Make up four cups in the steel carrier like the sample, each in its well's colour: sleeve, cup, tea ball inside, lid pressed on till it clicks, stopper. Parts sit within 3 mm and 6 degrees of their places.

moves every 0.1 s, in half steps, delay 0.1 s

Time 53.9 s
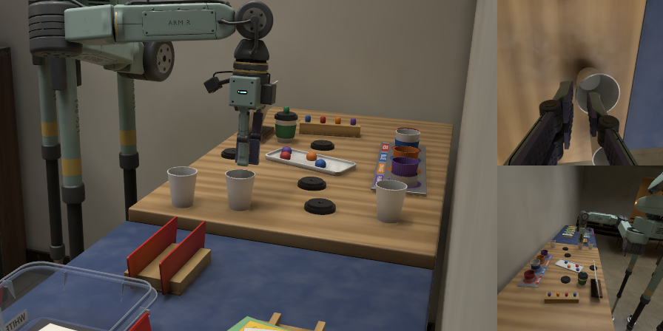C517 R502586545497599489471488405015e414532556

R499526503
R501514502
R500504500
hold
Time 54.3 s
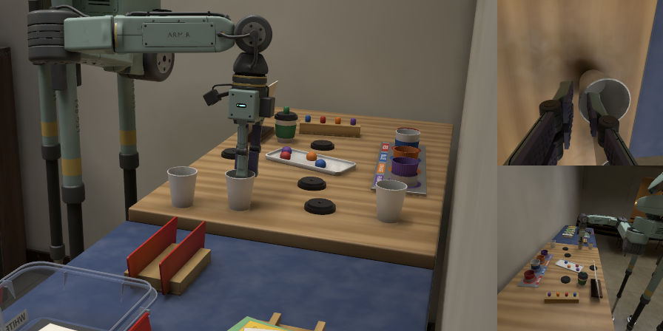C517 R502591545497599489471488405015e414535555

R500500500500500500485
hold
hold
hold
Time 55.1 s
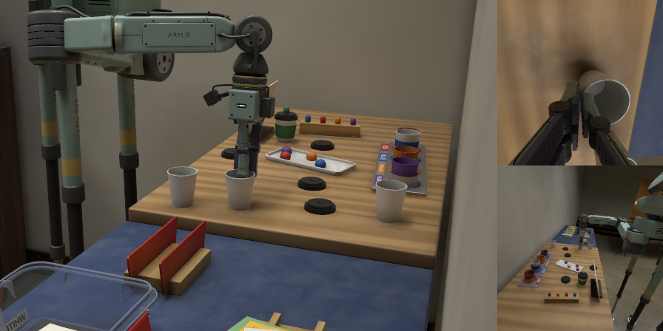C517 R502591545497599489471488405001e414535555

R505482502
R514462504
R539458517e541472495
R570468530e570470490
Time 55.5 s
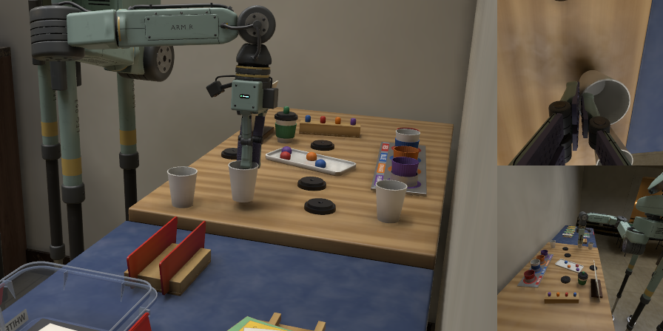C517 R504586546497599489471489405001e415533555

R590472537e590476488
R593476539e594482491
R594478541e595482497
R597480542e598486502
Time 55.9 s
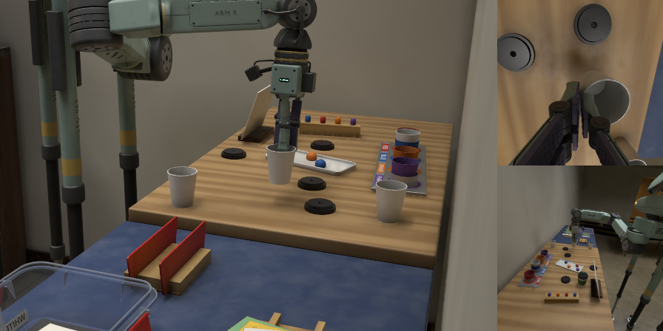C517 R523580554496599489471488405001e433528553

R596480540e599488508
R596480540e597490514
R594480541e593492519
R597480542e597492526
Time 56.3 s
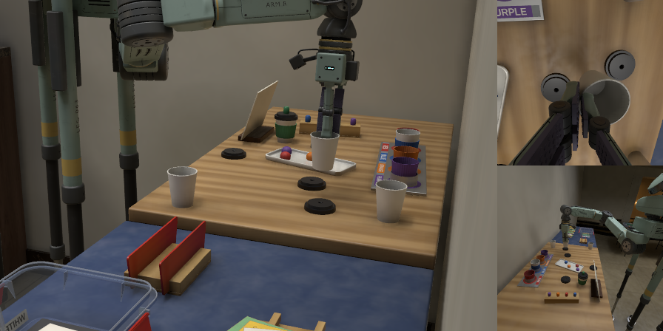C517 R544575563496599489471489405001e455525555

R595482538e594494532
R596482540e595496538
R596486540e592498545
R596488540e591502552
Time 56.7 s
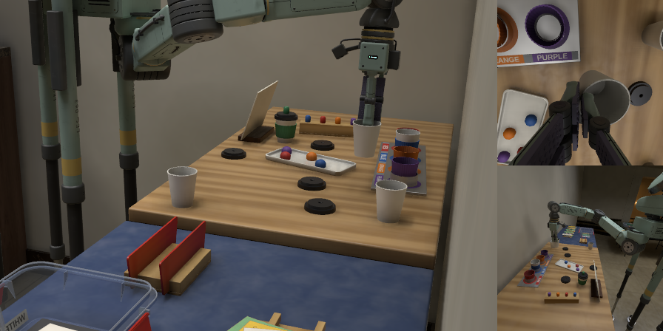C517 R566571572496599489471489405001e477523562

R590496537e585508553
R583504533e578512552
R553522521e547516531
R524532510e518516508
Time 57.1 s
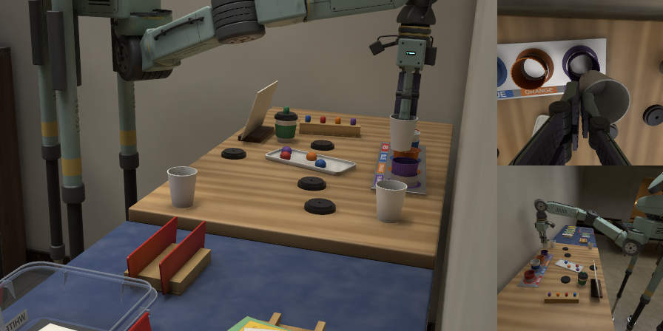C517 R584571581496599489471489405001e497525574

R507522501
hold
hold
hold
R499520498
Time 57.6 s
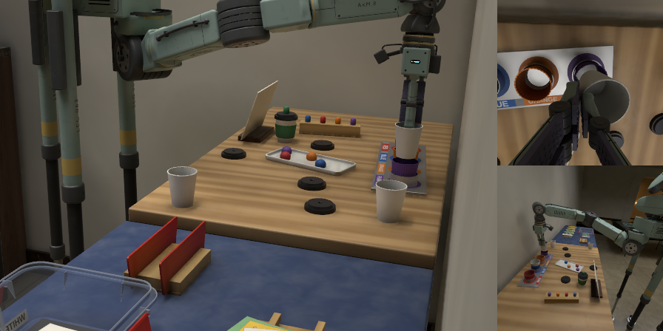C517 R586575581497599489471488405001e499527576

R499540498
R502554499
R502554499
R500544500
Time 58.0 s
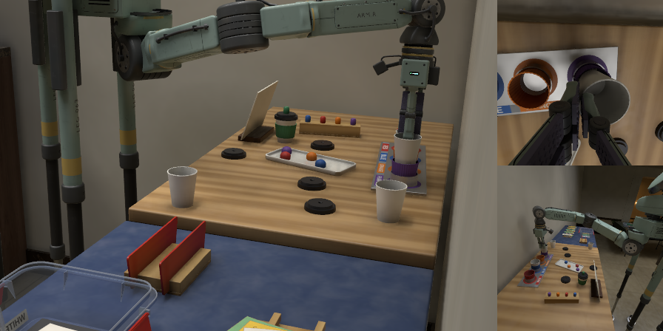C517 R586582581497599489471489405001e499531574

R500528500e498508497
R500514500
R500504500
hold
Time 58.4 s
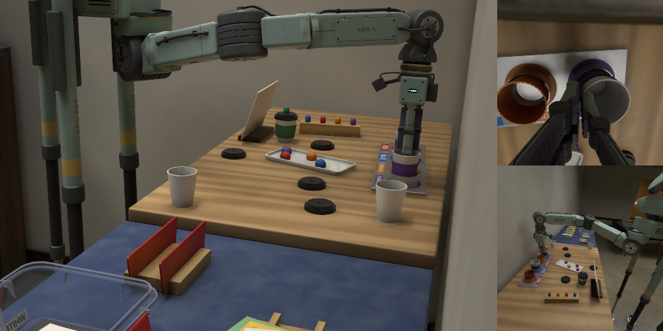C517 R586589581497599489471488405001e499534573

hold
R499500498500500500510
R499500498500500500509
R500500500
hold
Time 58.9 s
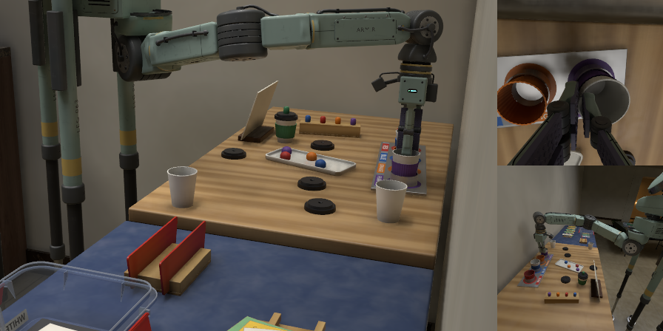C517 R586589581497599489471488405008e499534573

hold
hold
R499488498
R499470498
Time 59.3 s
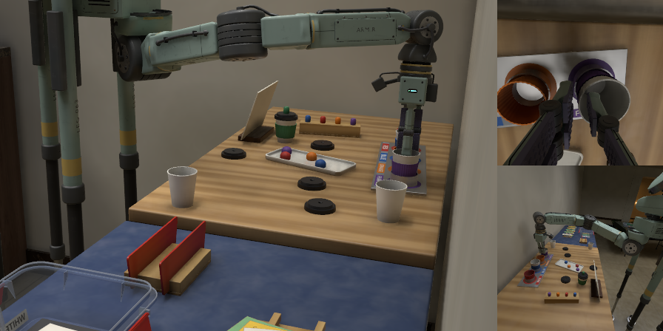C517 R586589581497599489471488405015e499534573

R496458484
R486462459
R477472435e472484483
R472480422e468488479
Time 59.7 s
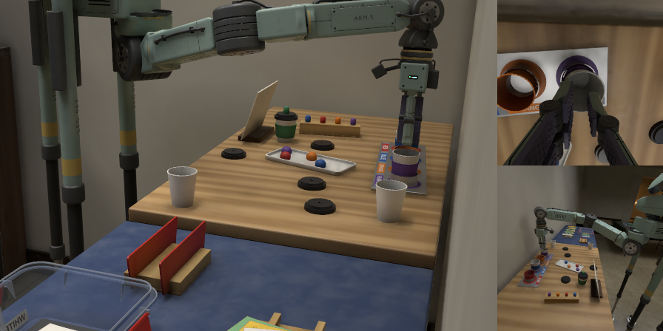C517 R584581575497599489471488405015e497531572

R469486412e467494478
R469492412e469500478
R469496412e473502481
R467500409e476506482
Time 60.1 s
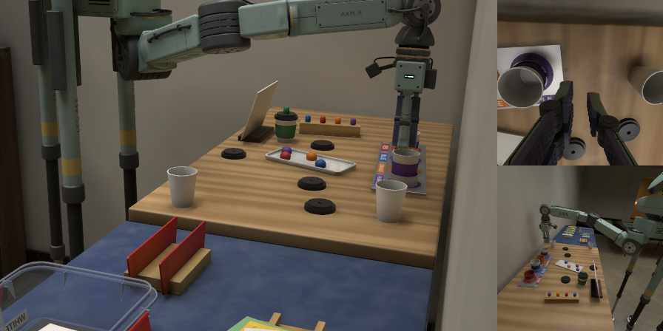C517 R577578556497599489471489405015e491529568

R470508414e478508485
R471516420e483510487
R478524437
R488530466
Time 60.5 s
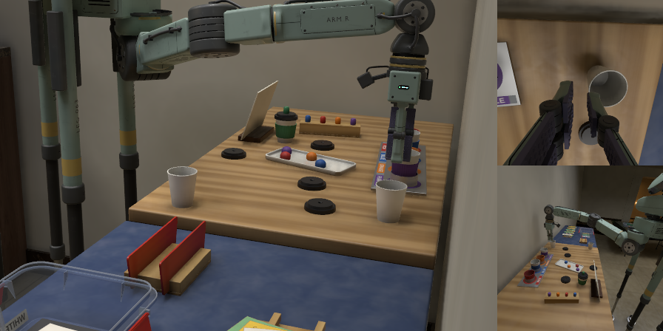C517 R571580537497599489471489405015e486531564

R496526489
R499514498
hold
hold
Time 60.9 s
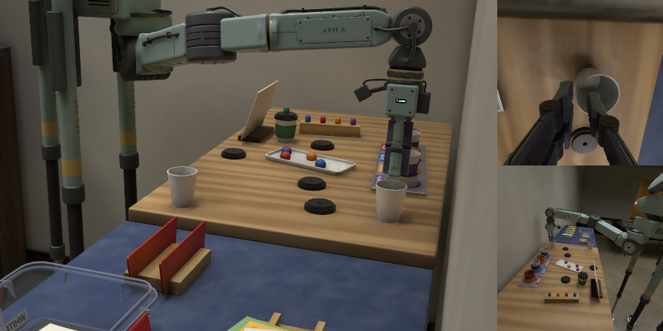C517 R570585534497599489471489405015e485534563

hold
hold
R501498502
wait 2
R501500502
hold
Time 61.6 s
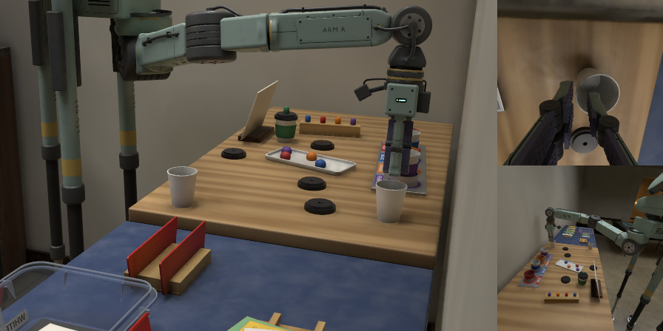C517 R570585535497599489471488405015e485534563

hold
R498514501
R497526502
R497532502
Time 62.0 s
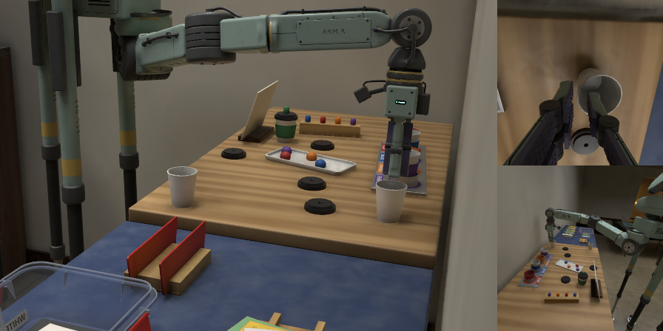C517 R570587535497599489471488405015e484534562

R497526499
R500516500
R500506500
hold
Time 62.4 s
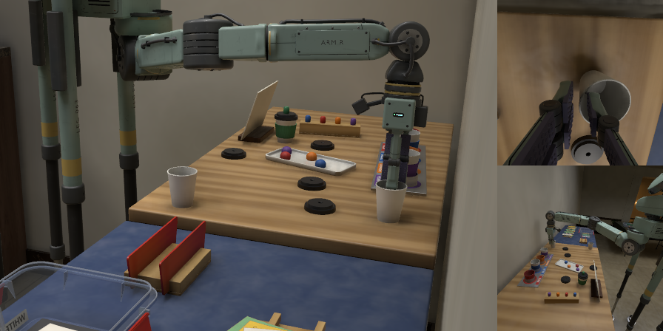C517 R570591535497599489471488405015e483537561

R500498500500500500485
R500500500
hold
hold
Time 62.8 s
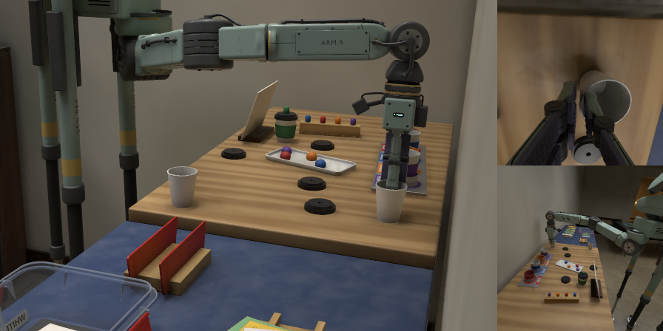C517 R569591535497599489471488405004e483537561

hold
hold
R500472500
R502446503e506470510
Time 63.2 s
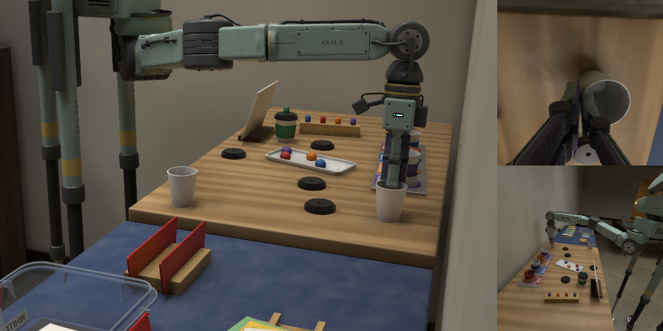C517 R569591535497599489471488405001e483537561

R506436519e509462516
R514440541
R523448565
R528458583
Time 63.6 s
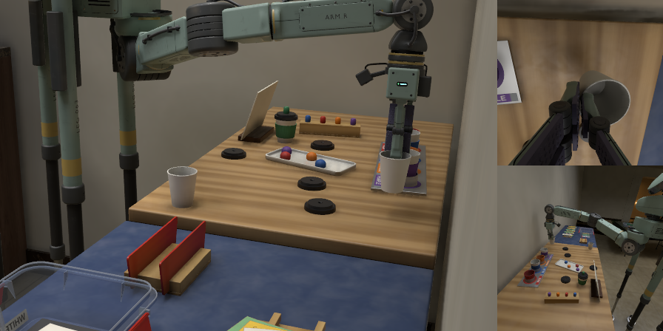C517 R572577541497599489471488405001e485530564

R529468592e524478523
R532474597e528478525
R533480594e532486528
R534482596e534488531
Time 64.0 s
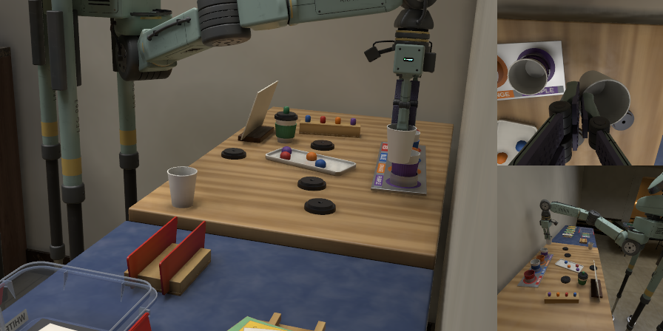C517 R578570562497599488471488405001e490525569

R533484599e538490534
R532484597e539492536
R532490597e540494539
R534498596e540498542
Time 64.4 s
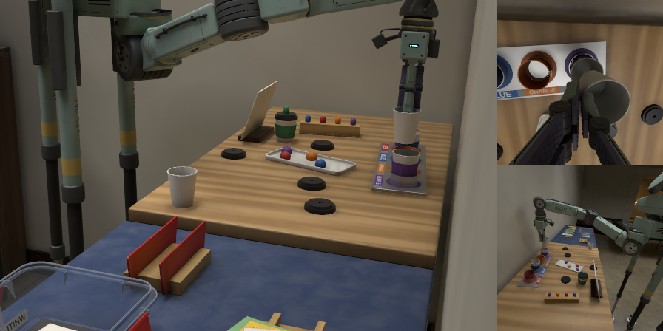C517 R585567583497599489471488405001e498523577

R530512586e537504537
R526524575e533510530
R515538547e519518512
R507544521e506520499
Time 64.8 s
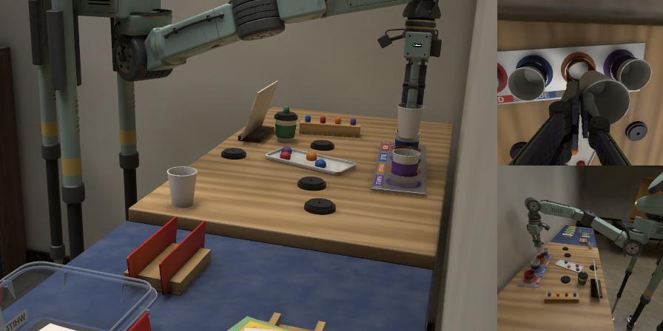C517 R591570601497599489471488405001e506524585

R502528503
hold
hold
hold
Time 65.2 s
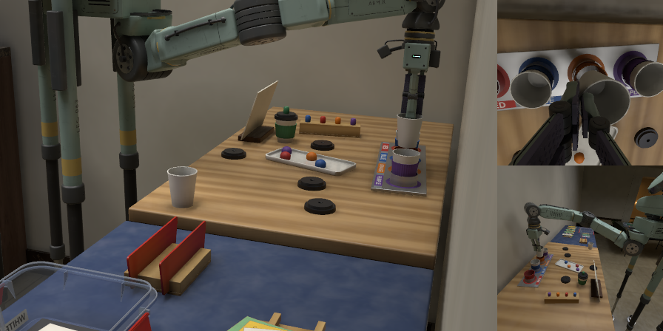C517 R591575602497599489471488405001e507526585

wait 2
R498520501
R498540501
R499554498
R500554500
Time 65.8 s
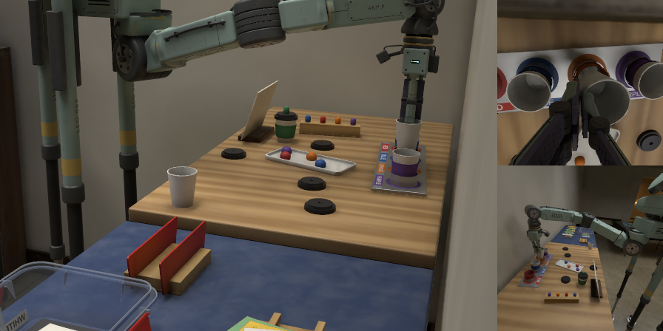C517 R591579602497599489471488405001e507529583

R500544500
R500528500e500508496
R500514500e499500498
hold
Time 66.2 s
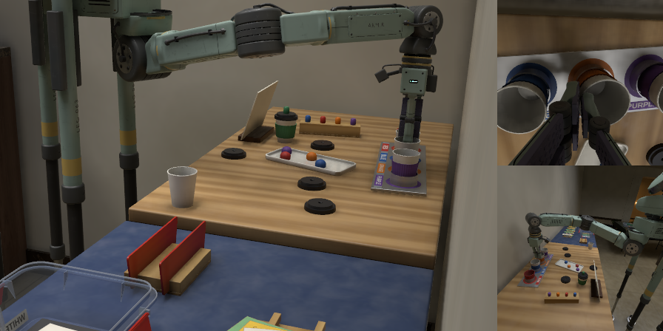C517 R591589602497599489471488405001e507533582

hold
R500500500500500500510
R500500500500500500509
hold
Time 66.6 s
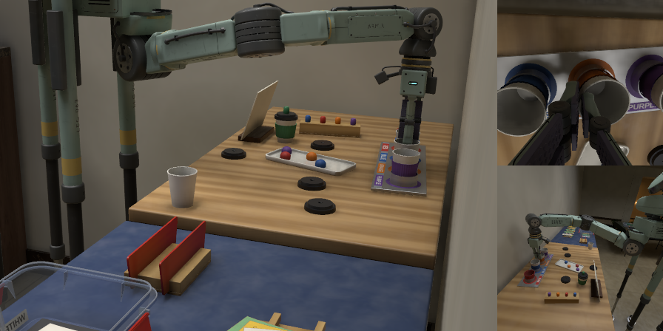C517 R591589602497599489471488405010e507533582

hold
R500496500
R497478499
R491460496
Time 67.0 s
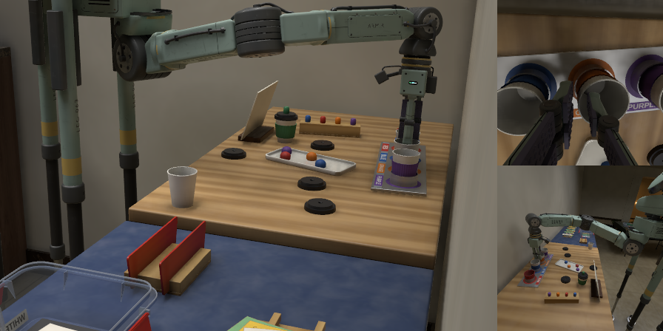C517 R591588602497599489471488405015e507533582

R465458483
R436468467e441472453
R415478459e420474440
R405486455e412482437
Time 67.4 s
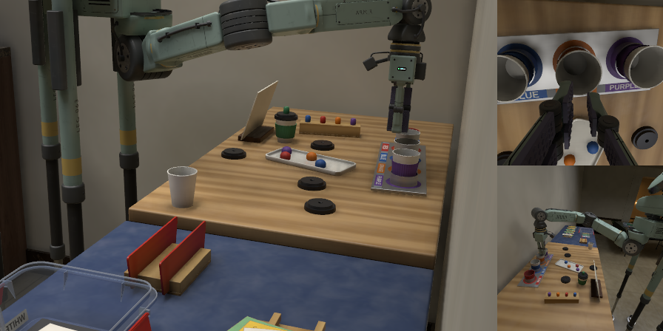C517 R582581597497599488471488405015e500528576

R402492452e407488440
R403496454e406490447
R401498455e404490456
R401498455e402494461
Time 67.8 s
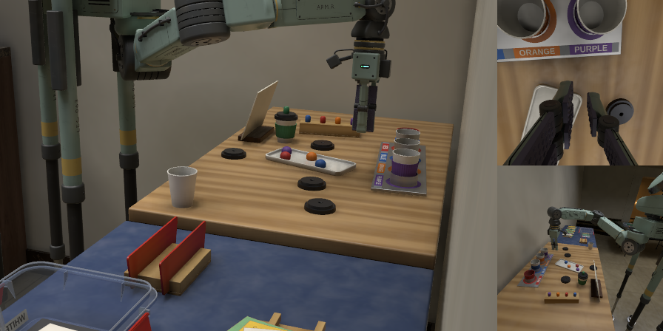C517 R560579587498599488471488405015e480525563

R403498454e401500467
R404498453e400500474
R402498452e397502480
R400498453e394502487
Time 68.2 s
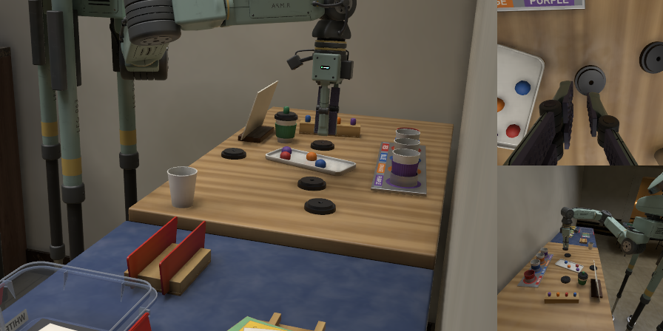C517 R537578576497599488471488405015e453524555

R400500453e392506492
R403498454e396510499
R402498452e393512505
R403498454e396514511
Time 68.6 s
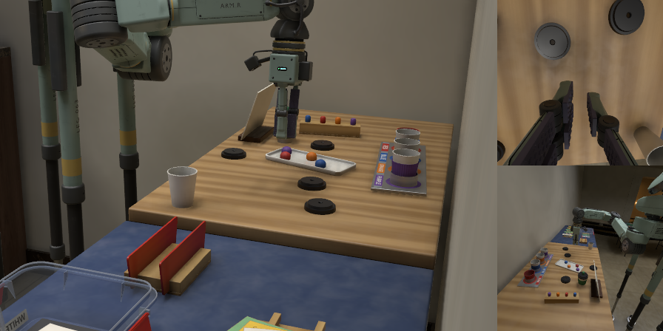C517 R518578567497599488471488405015e435525554

R403500454e397516517
R403500454e401518524
R405502455501500502500e407518530
R405504455
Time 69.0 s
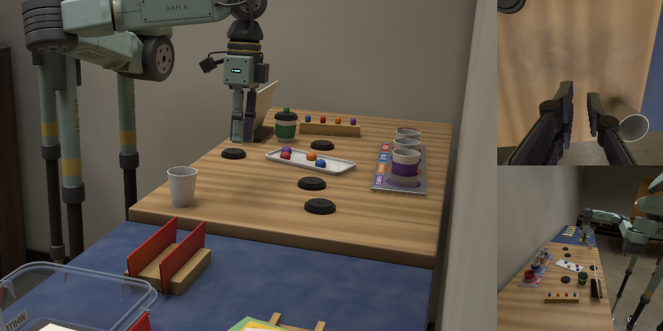C517 R496578556497599489471488405015e411529557

R408510455e414518539
R412518458e420496550
R443528472e447492537
R472534486e473504517
